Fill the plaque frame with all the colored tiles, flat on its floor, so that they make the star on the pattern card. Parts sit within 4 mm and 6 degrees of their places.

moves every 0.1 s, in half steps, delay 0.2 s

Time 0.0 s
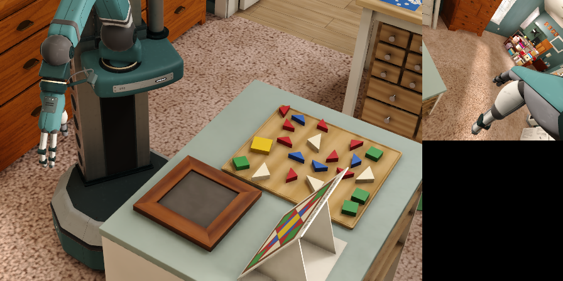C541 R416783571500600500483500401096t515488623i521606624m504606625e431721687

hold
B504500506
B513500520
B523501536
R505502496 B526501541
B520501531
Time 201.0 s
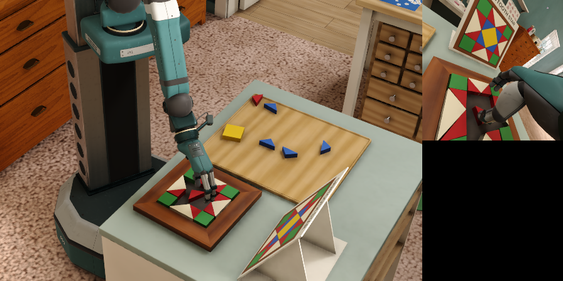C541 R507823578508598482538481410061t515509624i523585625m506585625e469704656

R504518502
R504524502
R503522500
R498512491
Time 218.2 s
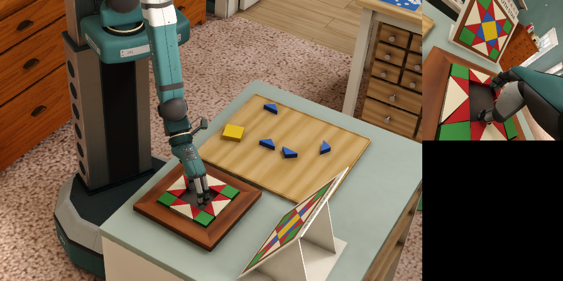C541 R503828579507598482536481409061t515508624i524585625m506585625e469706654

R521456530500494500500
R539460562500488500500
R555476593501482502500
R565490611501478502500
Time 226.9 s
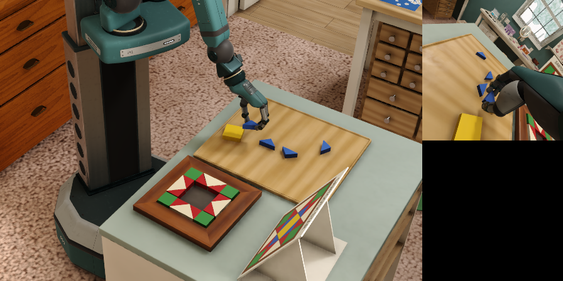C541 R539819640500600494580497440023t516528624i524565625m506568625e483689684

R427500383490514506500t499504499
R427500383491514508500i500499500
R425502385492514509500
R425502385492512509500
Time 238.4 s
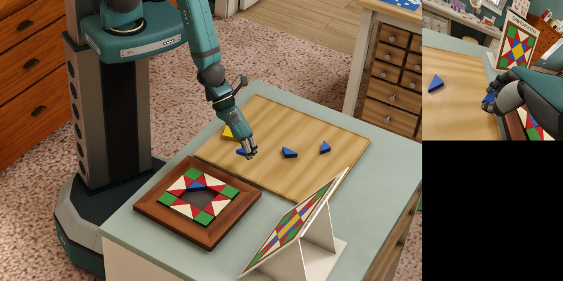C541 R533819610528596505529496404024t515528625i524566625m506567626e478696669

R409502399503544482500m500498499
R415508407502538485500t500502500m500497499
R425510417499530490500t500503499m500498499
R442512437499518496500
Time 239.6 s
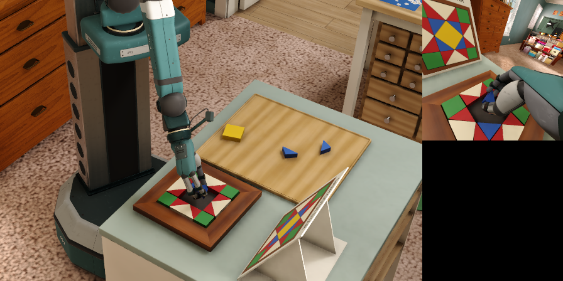C541 R506822578543590492485498401024t515527624i524566625m506567626e467703656

R501512502
R501522502m500499499
R500526500t500501500
R500526500
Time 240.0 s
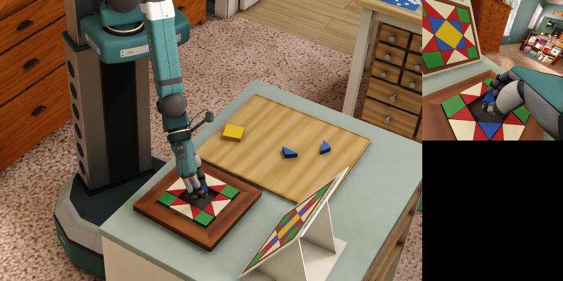C541 R506824578543590492485498401025t515527625i524567625m507567626e468704655

R500522500
R500518500t500501500m500499500
R500514500t500501500m500500501
R500510500t500498500i500502500m500503500
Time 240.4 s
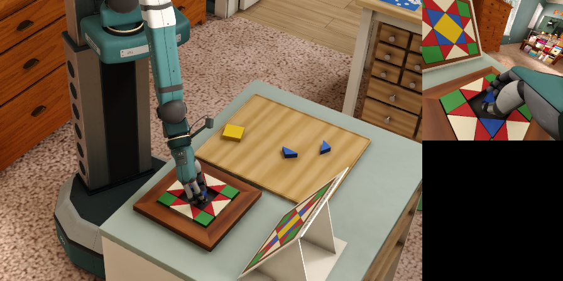C541 R506828578543590492485498401026t515526625i524567625m507567625e468708653

Rt500496500i500504500m500505500
Rt500494500i500506500m500507500
Ri499506500m500507500
Rt500498500i499503500
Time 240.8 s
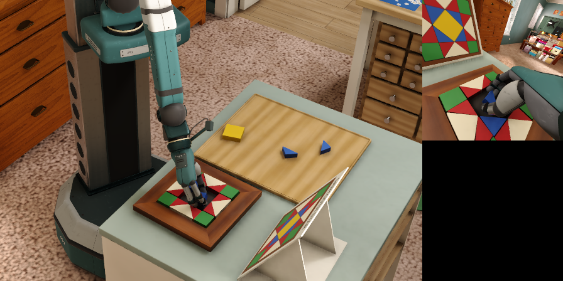C541 R506830578543590492485498401030t515524625i524570626m507569625e469709652

R500500497500500500500i500499500m500507501
Ri500498500m500508501
hold
R500494497m499508501
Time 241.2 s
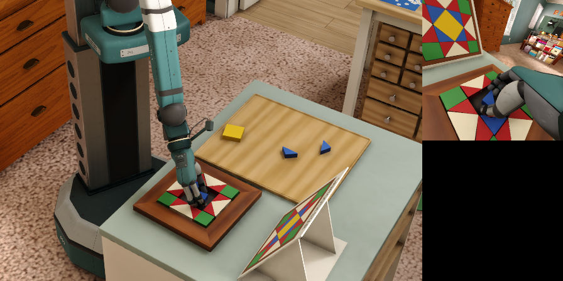C541 R506830579543590492486498401036t515521625i524573626m507570624e469709652

R500480497
R500468494497494505500t500489500i500511500m499519501
R501466489492484515500t500488500i500513500m500515500
R500474482488472526500m501507500
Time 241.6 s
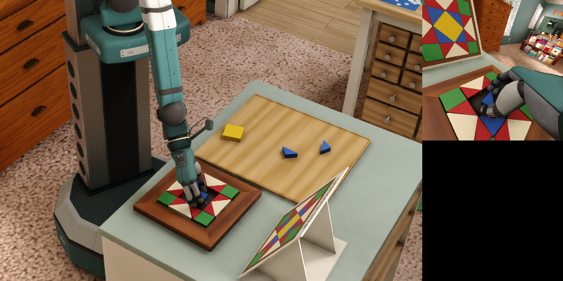C541 R506827578542590491487497401043t515519625i524574626m506580626e468706654

R499486474485466534500m501499500
R498496473482462537500m500496500
R498500473481460538500
R497500476482464534500
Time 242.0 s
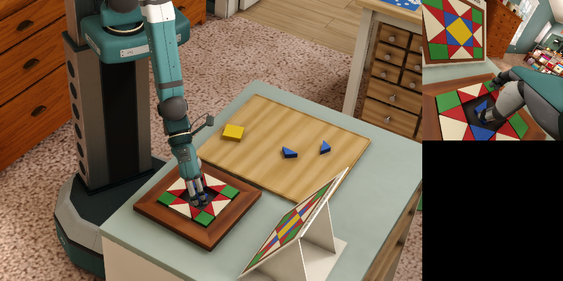C541 R505823573524596489511486402062t515509625i524585626m507587626e468706654

R498498480487474527500
R498500489492484518500
hold
R500500500498498501500
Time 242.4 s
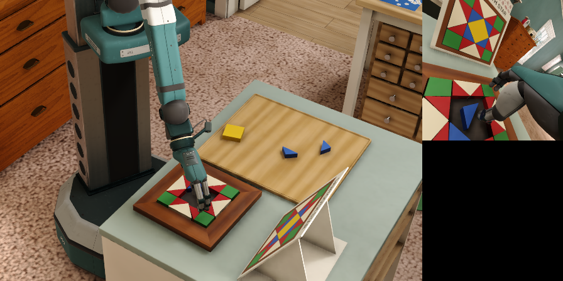C541 R504823569507598483534481408062t515509625i524585626m506586625e468707653

hold
hold
R502510506
R504518510
R504524507
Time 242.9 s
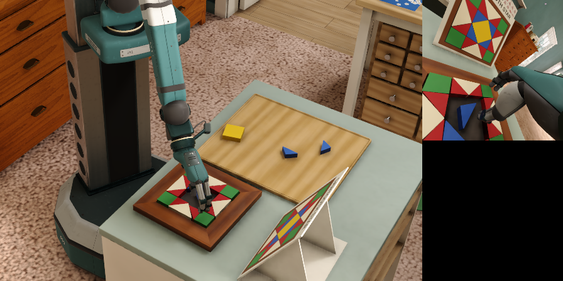C541 R504823569507598482535481408062t515509625i524585626m506586625e468707653

R504520505500498500500
R512514505
R524506509500496500500
R528500507500494500500
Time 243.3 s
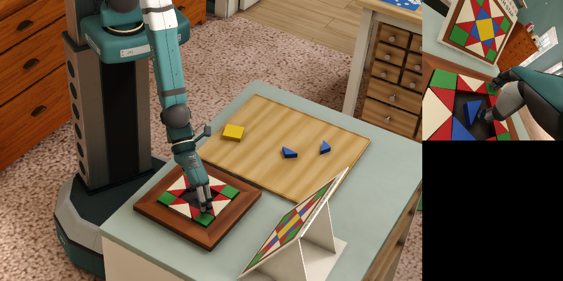C541 R505828570507598482536481409062t515509625i524585626m506585625e469710652

R525498507
R517500504500498500500
hold
hold
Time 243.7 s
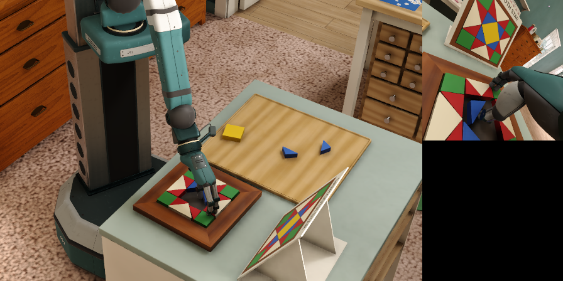C541 R510828572508598483539481410062t515509625i524585626m506585625e471710652

R500498500
hold
hold
R501500492
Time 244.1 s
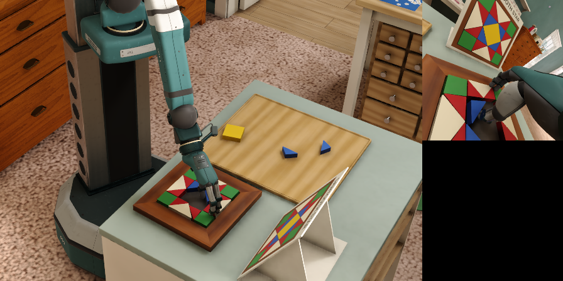C541 R510828572508598483539481410062t515509625i524585626m506585625e472710652

R501500486
R505500493
R509500508500498500500
hold
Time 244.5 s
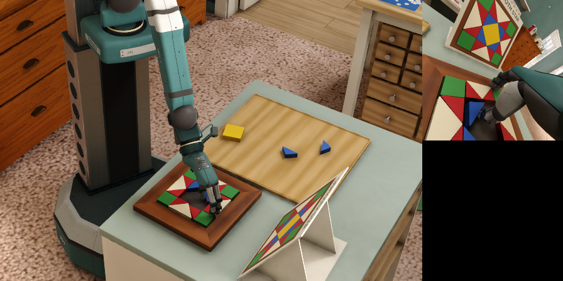C541 R511828570508598483539481410062t515509625i524585626m506585625e472711652

hold
hold
R495500510
R495500515
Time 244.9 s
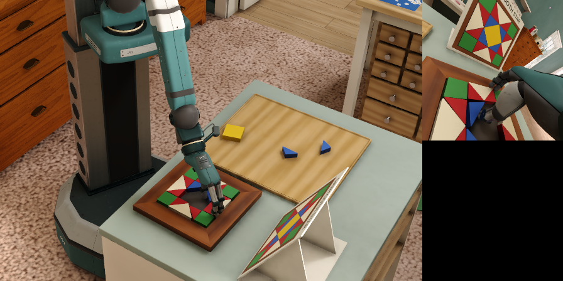C541 R512828571508598483540481410062t515509625i524585626m506585625e472711652

R502500509
R514500498500498500500
R513502497
hold
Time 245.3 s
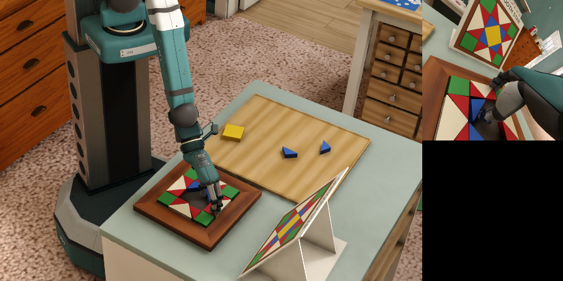C541 R512828573508598483540481410062t515509625i524585626m506585625e472710653

hold
hold
R498498501
R497498505
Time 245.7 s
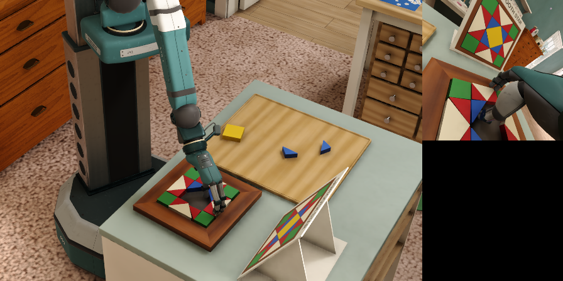C541 R513828573508598483540481411062t515509625i524585626m506585625e473710653

R497498508
R502500509
hold
hold
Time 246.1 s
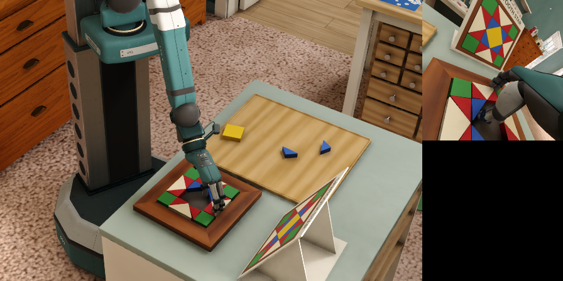C541 R513828574508598483540481411062t515509625i524585626m506585625e473709653

hold
R497484500
R490468495
R462466469500510500500
R433476442502518499500
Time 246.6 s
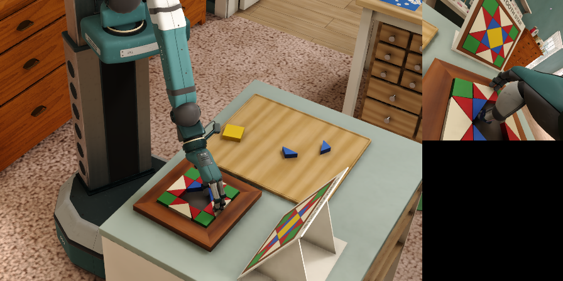C541 R512825574508598483540481411062t515509625i524585626m506585625e472707654

R421494428502518499500
R426508434500516500500
R448514456498510501500
R470514478
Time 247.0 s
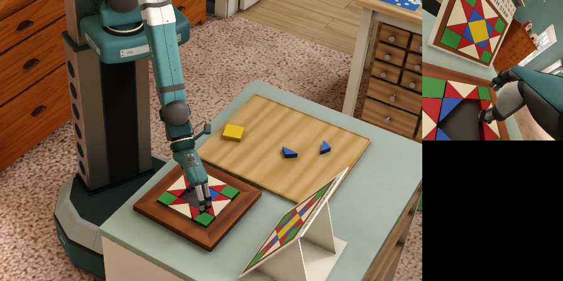C541 R499823561507598483530481406062t515509625i524585626m506585625e465709650

R488512492
R495510497
R499508498
Rt500500499
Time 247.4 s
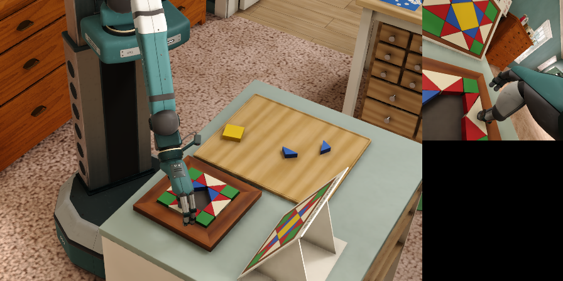C541 R495825558506598482528481406062t515508625i524585626m506585625e464712648

hold
R500508500
hold
R503506500
Rt499501500
hold
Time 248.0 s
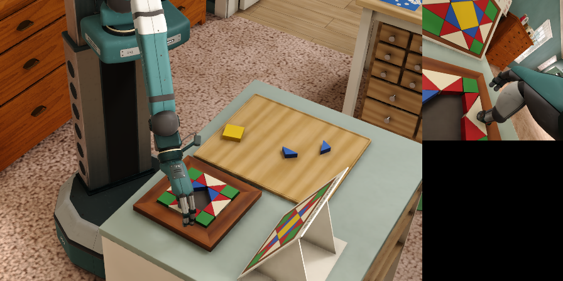C541 R495825558506598482528481406063t515507624i524585626m506585625e464712648

R502506499t500502501
hold
Rt501503501
R503508500
hold
Rt502504500
R502508499
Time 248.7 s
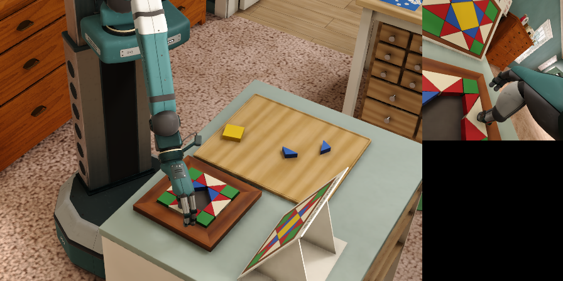C541 R496825558506598483528482406063t514507624i524585626m506585625e464712648

hold
R503508497t503504500
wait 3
R503508500
R504508499498498501500t503503501
hold
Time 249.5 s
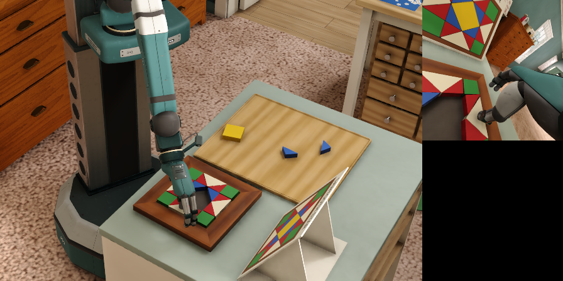C541 R496825558506598482528482406061t514509624i524585626m506585625e465712648

hold
R502508499
hold
R503508497t504502500
hold
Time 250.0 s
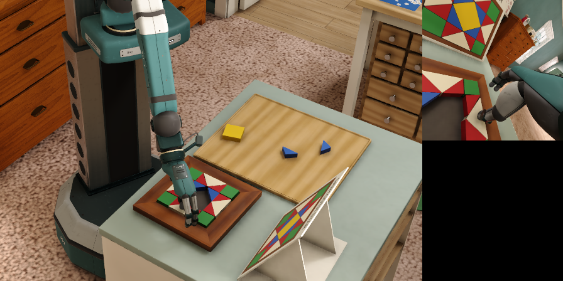C541 R497825558505598483529482406062t514509625i524585626m506585625e465712648

hold
R503508500
hold
R503508500
Rt503501500
R502508499
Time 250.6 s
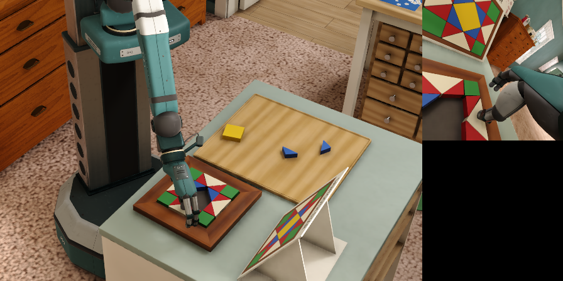C541 R497825557505598483529482406061t516509624i524585626m506585625e465713648

R502508499
R504508499499500498500t502500500
hold
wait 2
R502508499
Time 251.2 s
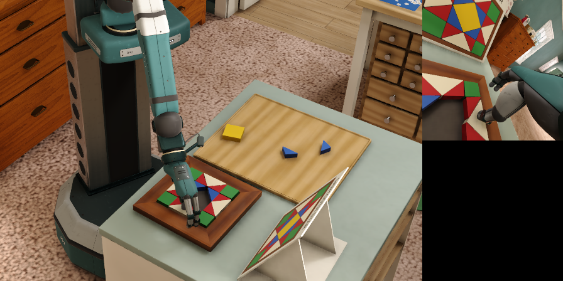C541 R498825557506598483529482406062t515508624i524585626m506585625e465713648

hold
R503508500
R503508500
hold
R503508500
R503506500
R502502499
R502498499
R500492500
R501488502
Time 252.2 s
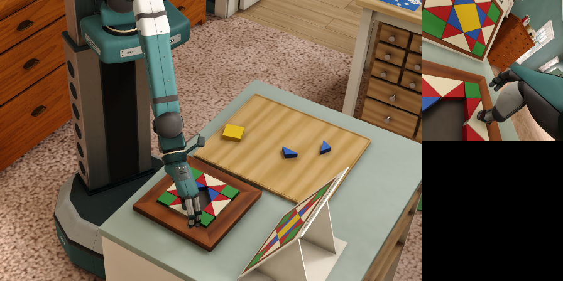C541 R498825557506598483529482406062t516509624i524585626m506585625e465713648

Rt498499500
hold
R500500500
hold
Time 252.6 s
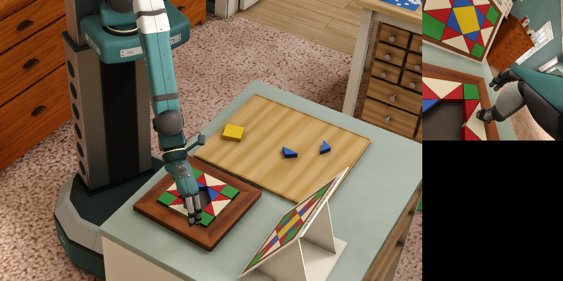C541 R498824557506598482529481406062t516509624i524585626m506585625e465712649

R501498502t499506500i500494500m500494500
R505486506498496501500t500502500i500499500m500499500
R517476517498492504500t500506500i500498500m500497500
R545478543496480511500t500504500i500495500m500495500
R574488569493468517500t500504500i500495500m500495500
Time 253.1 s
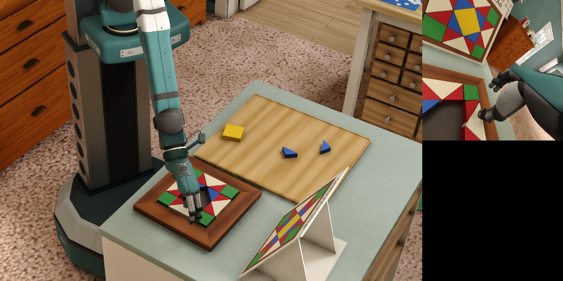C541 R500821558505598481532481407056t515512624i524583626m506583625e466710650

R592496587492458521500t500504500i500495500m500495500
R599498597491454524500t500504500i500496500m500496500
R603500602490452522500t500499500i500499500m500499500
R604502603490452522500t500503499i500497499m500497499
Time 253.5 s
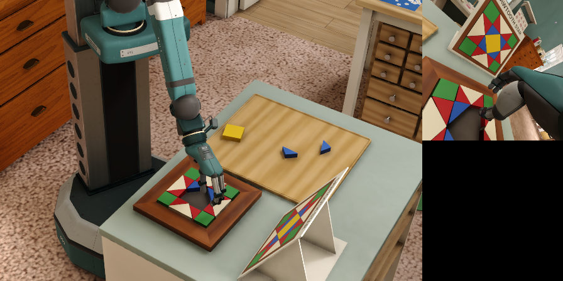C541 R516819574497597476558482421045t515517624i524577626m506577626e473704657

R605502602489450521500t500502500i500498500m500499500
R605502602489450521500t500504500i500498500m500498500
R604500603487450519500t500506500i500497500m500497500
R605500605485450519500t499500500i500501500m501500500
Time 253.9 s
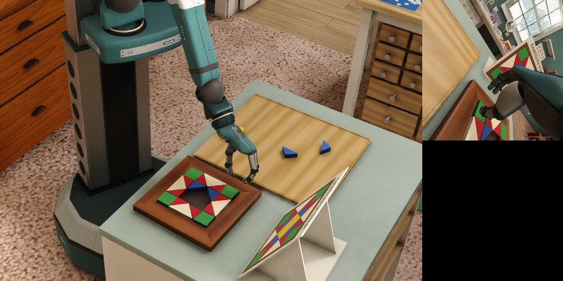C541 R538819597492593464586488451040t515520624i524574625m506574625e482701666

R604502606483448517500t500499500i500501500m500501500
R601506603485450516500
R594514598486456512500
R585524588491466508500
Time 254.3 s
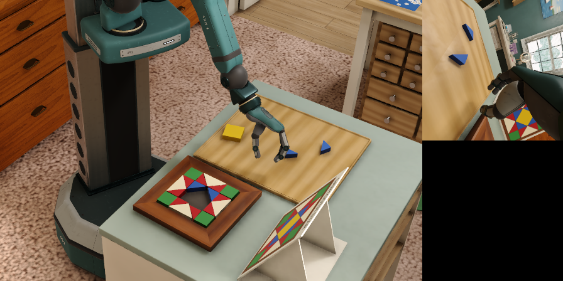C541 R556819615495588453598495481039t515520624i524574625m506575625e491701675

R562528565497478503500
R541526541500490500500
R520516520502496499500
R508506509
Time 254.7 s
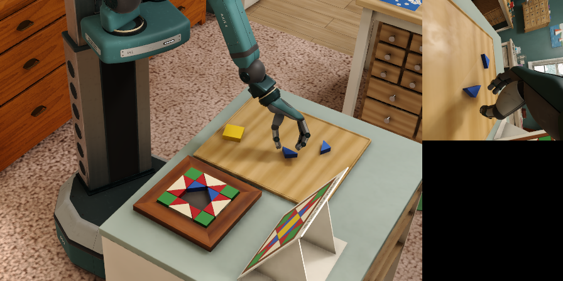C541 R569825628501586449600498499040t515520624i524574625m506575625e499705679

hold
hold
R501514502
R501530502
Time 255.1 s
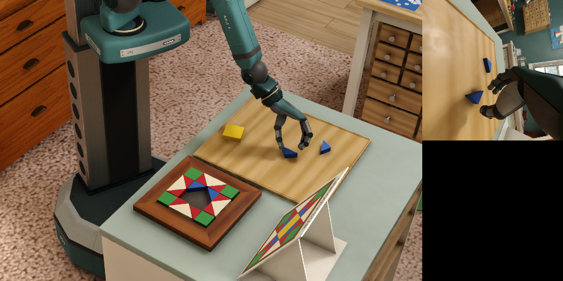C541 R570825629501586449600498499040t515520624i524574625m506575625e500705680

R500536500
R498532501t500503500i500496500m500496500
R498520501t500504500i500498500m500498500
Rt500503500i500497500m500497500
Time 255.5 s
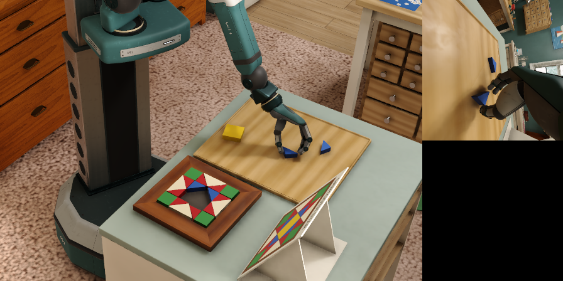C541 R570832629501586449600498499037t515521624i524573625m506573625e502710678

Rt500503500
Rt500506499i500497499m500497499
R499500496508508501500i500496499m500497499
R499500493517516498500t500499500i500499500m501500500
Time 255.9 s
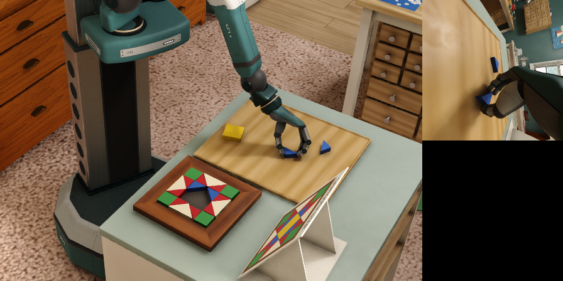C541 R570832629502586449600498499032t515524624i524571625m506571625e503710678

R499498490524524497500t500496501
R499498487529530496500
R499498487530534495500
R497498487530536492500
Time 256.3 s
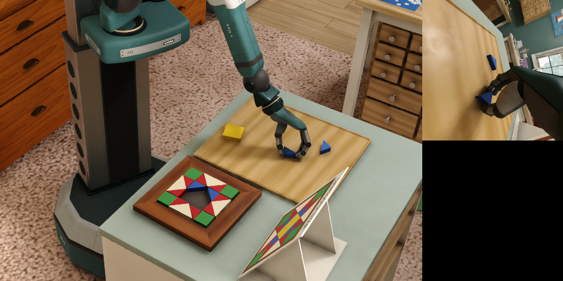C541 R570832628496594466598498480033t515523625i524571625m507571625e502710677

R497498487529538491500
R495498488526536490500
R496498490520530490500
R496498493516524491500t500505500i500496500m499495500
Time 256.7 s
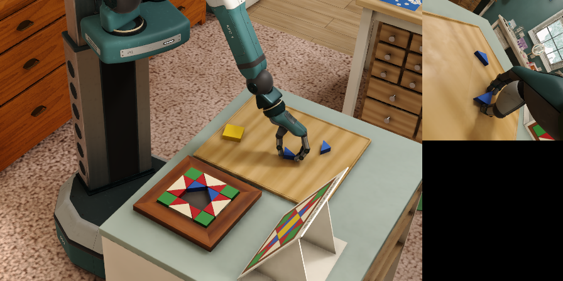C541 R569832626496599487590498455033t515522625i524571625m507571625e501711675

R497500497509514495500t500506499i500499500m499498500
R499500498t500504500i500496500m500496500
Rt500504499i500499500m500500499
R499500498500500500500t500506498i500497499m500498499
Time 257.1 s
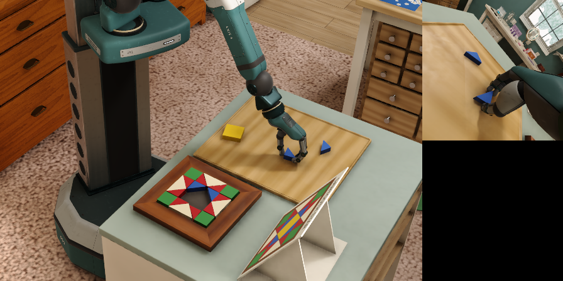C541 R569832626498600492585498448027t515526625i524568625m506568625e500711674

hold
Rt500506499i499496499m500497500
Rt501504500
hold
